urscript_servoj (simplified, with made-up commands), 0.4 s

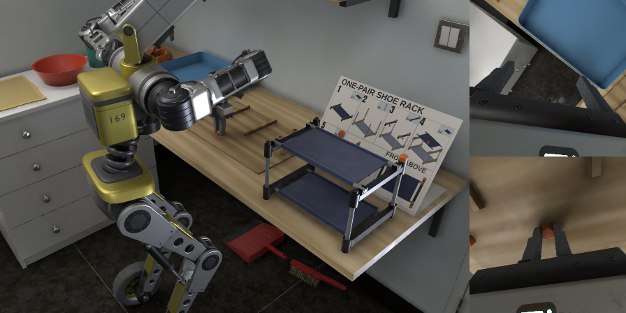R joints 97 -11 -119 84 -79 61 83, 354 108 23, 0 0 -100, 14 -99 0, 21. L joints 140 95 -113 94 74 -106 27, 344 593 262, 18 23 -96, 55 -83 -10, 110. Torso joints 348. Base. Camera -345 -1169 859, 43 72 -55, 85 -52 -1
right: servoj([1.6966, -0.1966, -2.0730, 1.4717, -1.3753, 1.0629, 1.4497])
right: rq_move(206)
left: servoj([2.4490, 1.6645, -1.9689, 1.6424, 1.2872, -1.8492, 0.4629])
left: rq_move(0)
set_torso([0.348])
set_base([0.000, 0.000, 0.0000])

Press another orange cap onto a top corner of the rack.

right: servoj([1.7941, -0.1230, -2.0497, 1.5816, -1.3295, 1.0687, 1.4533])
right: rq_move(254)
left: servoj([2.4481, 1.6662, -1.9698, 1.6453, 1.2866, -1.8478, 0.4645])
set_torso([0.349])
set_base([0.000, 0.000, 0.0002])
